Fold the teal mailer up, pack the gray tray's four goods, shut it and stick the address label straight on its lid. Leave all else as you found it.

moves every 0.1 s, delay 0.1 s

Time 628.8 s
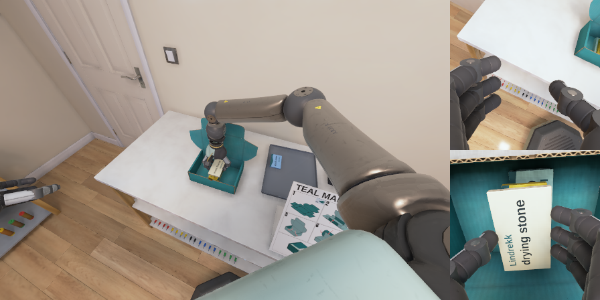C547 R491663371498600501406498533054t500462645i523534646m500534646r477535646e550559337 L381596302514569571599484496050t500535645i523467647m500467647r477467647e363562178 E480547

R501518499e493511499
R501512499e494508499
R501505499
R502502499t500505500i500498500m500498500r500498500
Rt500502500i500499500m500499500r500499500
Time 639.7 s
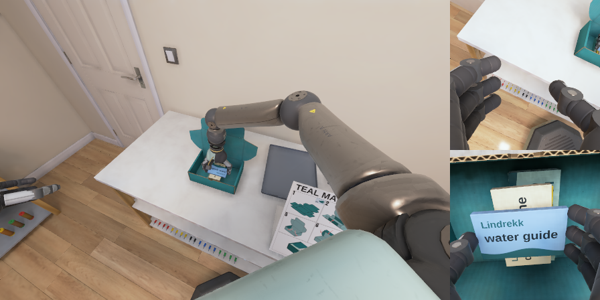C547 R491667371498600501406498533093t500440644i523551646m500551646r477550646e549561338 L381596302514569571599484496050t500535645i523467647m500467647r477467647e363562178 E480547

Rt500499500i500501500m500501500r500501500
Ri500501500m500502500r500502500
Rt500497500i500503500m500504500r500504500
Rt500495500i500508500m500508500r500508500
Rt500496500i500508500m500508500r500508500
Rt500499500
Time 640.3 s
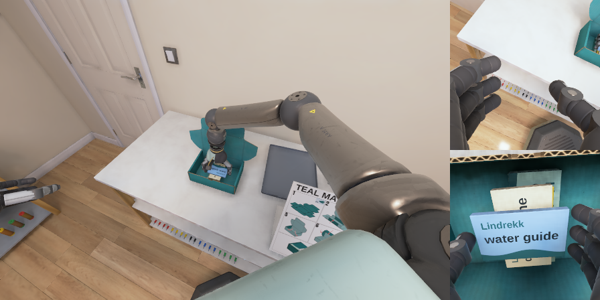C547 R491667371498600501406498533104t500436644i523558646m500558646r477558646e549561337 L381596302514569571599484496050t500535645i523467647m500467647r477467647e363562178 E480547

Rt500502500m500502500
hold
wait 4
R501478498
R500457496e507474502
R497450489e507469502
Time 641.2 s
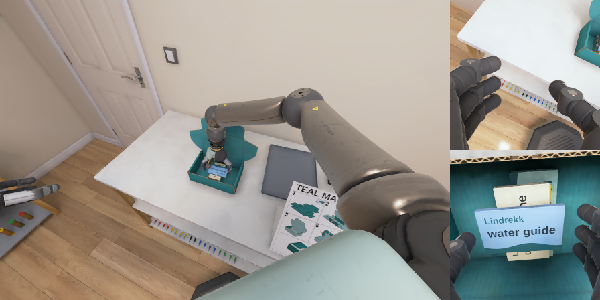C547 R491658370498600501406498533104t500438644i523560646m500560646r477560646e552555338 L381596302514569571599484496050t500535645i523467647m500467647r477467647e363562178 E480547

R496457481
R497474486
R500492495
hold
hold
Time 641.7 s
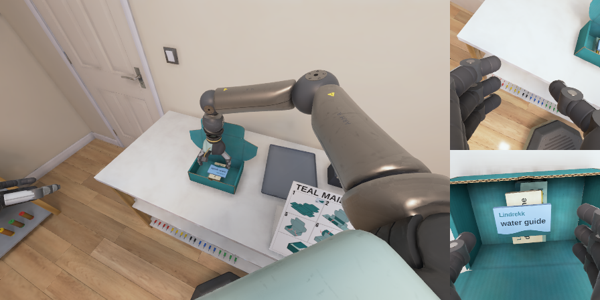C547 R489646365498600501406498533104t500438644i523560646m500560646r477560646e554548338 L381596302514569571599484496050t500535645i523467647m500467647r477467647e363562178 E480547

hold
hold
R501497499 L502496499
R501491499e497492500 L501490499e499492502
R501483500e497483500 L501483499e499483502
